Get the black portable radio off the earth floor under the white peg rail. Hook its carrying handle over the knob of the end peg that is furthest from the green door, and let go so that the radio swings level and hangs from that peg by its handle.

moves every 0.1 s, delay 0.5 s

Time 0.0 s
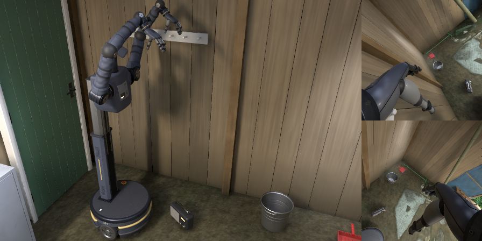C528 R461639754500600500594500465096t515488623i521606624m504606625r487607622l472604602e396630706 L485632847500600500406500535096t515512623i521394624m504394625r487393622l472396602e420646878

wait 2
Li501500500r500511501l500502501
Li502500500m501500500r500542494l502524507
Li502500500m502500500r502563467l506554496
Lr503550448l507561468
Ll505538455
Ll501510465
Ll500499487
Lr500499495l501500495
R500501500 L500501500l501499497
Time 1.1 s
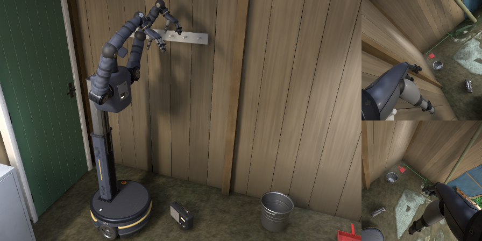C528 R461639754500600500594500465096t515488623i521606624m504606625r487607622l472604602e396630706 L485632847500600500406500535096t515512623i523395624m505394625r488450602l476439605e420646878

R500504500e500504500 L500504500r500500498l501500498e500504500
R500507500e500508500 L500507500r500500499l500500499e500508499
R500511500e500512500 L500511500l500500499e500511499
R500514500e500515500 L500514499e500514499
R500518499e500518500 L500517499e500518500
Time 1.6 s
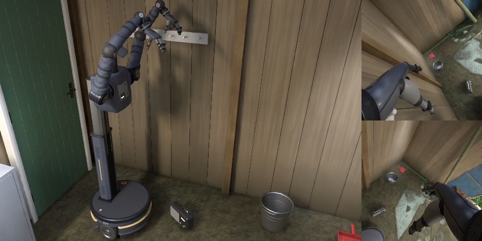C528 R461639754500600500594500465096t515488623i521606624m504606625r487607622l472604602e396630706 L485632847500600500406500535096t515512623i523394624m506394625r490460568l479462562e419646878

R500521499e500520499 L500521500e500521501
R500524500e500521498 L500524500e499523503
R500525500e500521497 L499525500e499524504
R499522500e500520499 L499522500e500522502
R499520500e500520500 L500521500e500521501
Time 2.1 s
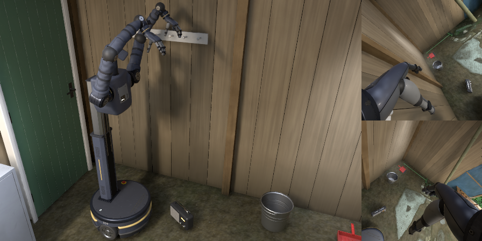C528 R461645754500600500594500465096t515488623i521606624m504606625r487607622l472604602e396635706 L485638847500600500406500535096t515512623i523394624m506394625r490460566l479461560e419651878

R500520500e500520500 L500520500e500520500
R500519500e500520501 L500518500e500519499
R500519500e500520501 L500519500e500519499
R500520500e500520500 L500521500e500521500
R500519500e500520500 L500520500e500520500
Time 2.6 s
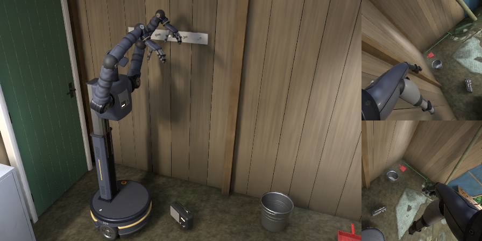C528 R461658754500600500594500465096t515488623i521606624m504606625r487607622l472604602e396647705 L485651847500600500406500535096t515512623i523394624m506394625r490460566l479461560e419663880

R500520499e500520499 L500520500e500520500
R499520499e500520500 L499519499e500520500
R499519500e500520501 L499519499e500520499
R500520500e500520500 L500520500e500520500
R500520500e500520500 L500520500e500520500
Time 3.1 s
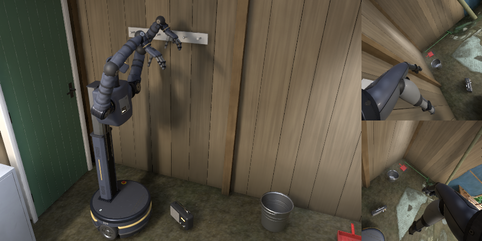C528 R461669754500600500594500465096t515488623i521606624m504606625r487607622l472604602e396658705 L485662847500600500406500535096t515512623i523394624m506394625r490460566l479461560e419674880

R500519500e500520500 L500519500e500520500
R500519500e500520501 L500519500e500519499
R500521500e500520500 L500520500e500520500
R500520500e500520500 L500520500e500520500
R500518499e500520500 L500519500e500520500
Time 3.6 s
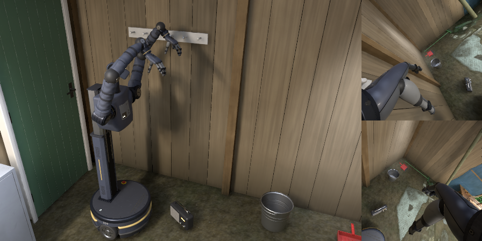C528 R461680754500600500594500465096t515488623i521606624m504606625r487607622l472604602e396669705 L485673847500600500406500535096t515512623i523394624m506394625r490460566l479461560e419685880

R499520500e500520500 L500520500e500520500
R499521500e500520499 L499521499e500521501
R500519500e500520500 L499519500e500520500
R500519500e500520501 L500519500e500519499
R500520500e500520501 L500520500e500520499
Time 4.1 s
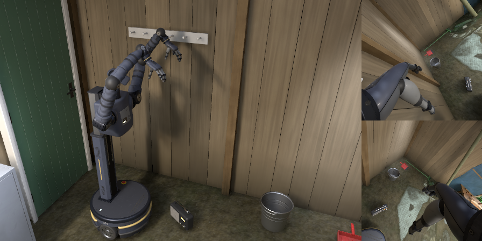C528 R461691754500600500594500465096t515488623i521606624m504606625r487607622l472604602e396680705 L485684847500600500406500535096t515512623i523394624m506394625r490460566l479461560e419696880

R500521500e500520500 L500521500e500521500
R500521500e500520499 L500520500e500521500
R500520499e500520499 L500520500e500520500
R500519499e500520500 L500519499e500519499
R500519500e500520500 L500520499e500520500
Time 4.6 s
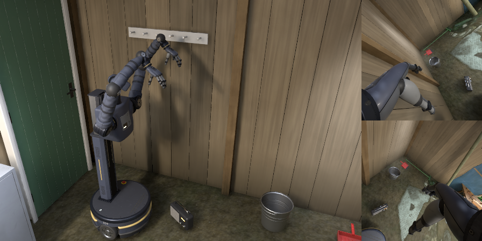C528 R461702754500600500594500465096t515488623i521606624m504606625r487607622l472604602e396691705 L485696847500600500406500535096t515512623i523394624m506394625r490460566l479461560e419707880

R499520500e500520500 L500520500e500520500
R500519500e500520501 L499518500e500520499
R500516500e500520503 L499516500e501518497
R499513500e500518504 L500513500e501515495
R499509500e500513502 L500509500e500510497
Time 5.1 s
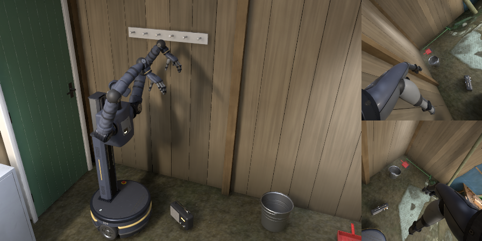C528 R461714754500600500594500465096t515488623i521606624m504606625r487607622l472604602e396703705 L485707847500600500406500535096t515512623i523394624m506394625r490460566l479461560e419719880

R500506500e500506501 L500505499e500506499
hold
L500501500
hold
hold
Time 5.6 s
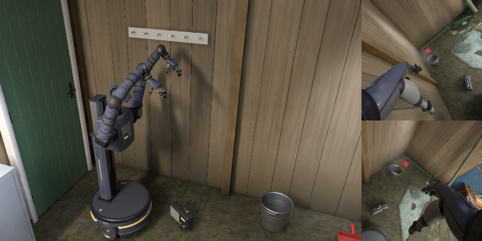C528 R461723754500600500594500465096t515488623i521606624m504606625r487607622l472604602e396713706 L485716848500600500406500535096t515512623i523394624m506394625r490460566l479461560e420729878

hold
R500501499 L499501500
R500504499e500504499 L499504500e500504500
R500508500e500508500 L500508500e500508500
R500511500e500512501 L500511500e500511499
R500514500e500515501 L500514499e500514499
R500518500e500518500 L500518499e500518500
R500521500e500520499 L500521500e500521501
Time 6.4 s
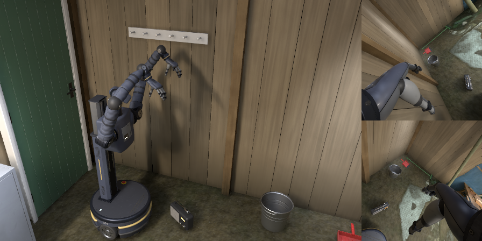C528 R461724754500600500594500465096t515488623i521606624m504606625r487607622l472604602e396715706 L485717847500600500406500535096t515512623i523394624m506394625r490460566l479461560e420730878

R500524500e500521497 L500524500e499523503
R500526500e500521496 L500526500e499524504
R499522500e500520498 L500522500e500522502
R499519500e500520500 L500519500e500520500
R500519500e500520501 L500519500e500519499
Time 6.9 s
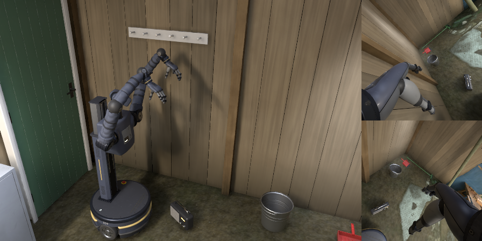C528 R461731754500600500594500465096t515488623i521606624m504606625r487607622l472604602e396722706 L485724847500600500406500535096t515512623i523394624m506394625r490460566l479461560e419737878

R500520500e500520501 L499520500e500520500
R500520500e500520500 L500520500e500521500
R500521500e500520499 L500521500e500521501
R500520499e500520500 L500520500e500520500
R500520499e500520500 L500520500e500520500
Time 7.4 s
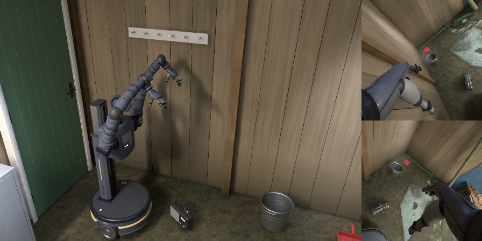C528 R461743754500600500594500465096t515488623i521606624m504606625r487607622l472604602e396733705 L485737847500600500406500535096t515512623i523394624m506394625r490460566l479461560e419750880

R499519500e500520500 L500520500e500520500
R500519500e500520501 L500519500e500520500
R500521500e500520500 L500520500e500520500
R500520500e500520500 L500520499e500520500
R500519500e500520500 L499520500e500520500
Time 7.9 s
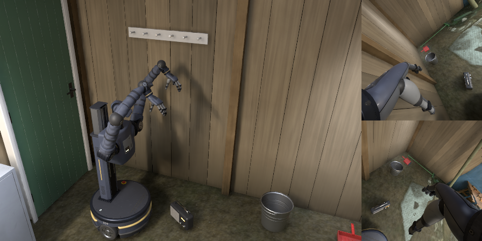C528 R461755754500600500594500465096t515488623i521606624m504606625r487607622l472604602e396745705 L485748847500600500406500535096t515512623i523394624m506394625r490460566l479461560e419761880

R500519500e500520501 L499519500e500520499
R500521500e500521500 L500520500e500520500
R500520500e500520500 L500520500e500520500
R500519500e500520500 L500519500e500519500
R499520500e500520500 L500520500e500520500
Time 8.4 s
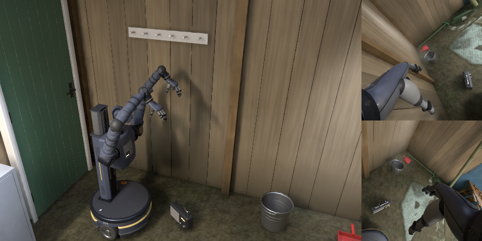C528 R461766754500600500594500465096t515488623i521606624m504606625r487607622l472604602e396756705 L485759847500600500406500535096t515512623i523394624m506394625r490460566l479461560e419772880

R499521500e500521499 L500521500e500521500
R500521499e500521500 L500521500e500521500
R500520499e500521500 L500520500e500521500
R500519500e500520501 L500519499e500520499
R500520500e500520500 L500520499e500520500
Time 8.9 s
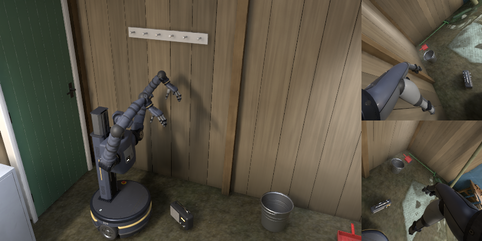C528 R461777754500600500594500465096t515488623i521606624m504606625r487607622l472604602e396767705 L485770847500600500406500535096t515512623i523394624m506394625r490460566l479461560e419783880

R500520500e500520500 L500520500e500520500
R500519500e500520501 L499519500e500520500
R500520500e500520501 L499520500e500520500
R500521500e500520500 L500521500e500521500
R500521500e500520499 L500521500e500521500
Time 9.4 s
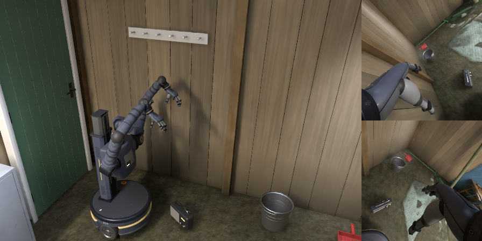C528 R461789754500600500594500465096t515488623i521606624m504606625r487607622l472604602e396779705 L485782847500600500406500535096t515512623i523394624m506394625r490460566l479461560e419795879

R500519500e500520500 L500519500e500519499
R500516500e500520502 L500516500e501517497
R499512500e500518504 L500512500e501514495
R499508500e500512503 L500508500e501510497
R500505500e500505501 L499504499e500505499
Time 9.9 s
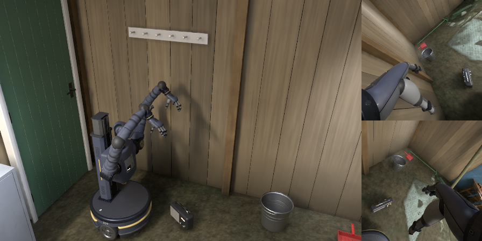C528 R461800754500600500594500465096t515488623i521606624m504606625r487607622l472604602e396790705 L485793847500600500406500535096t515512623i523394624m506394625r490460566l479461560e419806880

L500502499
hold
hold
hold
L504512498500500499500t500498501i500504501m500502500
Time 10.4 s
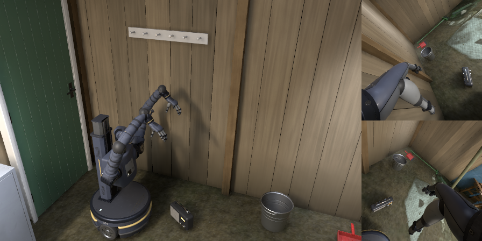C528 R461808754500600500594500465096t515488623i521606624m504606625r487607622l472604602e396800706 L485801848500600500406500535096t515512623i523394624m506394625r490460566l479461560e420815878

L508524495499500498500t500490501i500514501m500511500
L512534493499500498500t500489501i501514501m500512500
L515541491499500497500t500486501i501511500m500512500
L517546490498500496500t500488500i500511500m500512500
L517549491498500496500t500488500i500511500m500512500
L517550491499500497500t500488500i500511500m500512500
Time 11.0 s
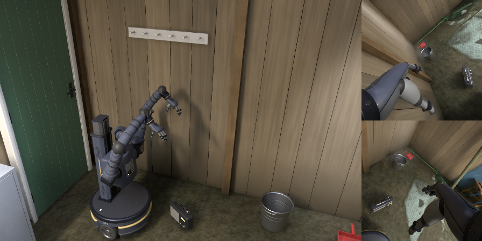C528 R461808754500600500594500465096t515488623i521606624m504606625r487607622l472604602e396800706 L486803847501600500406501535096t515512623i523396625m506394625r490460566l479461560e420816880

L516550490499500497500t500489500i500512500m500512500
L516551491498500496500t500490500i500511500m500512500
L515552492498500496500t500491500i500506500m500507500
L514552492499500497500t500496500i500504500m500505500
L512551493499500497500t500497500m500503500
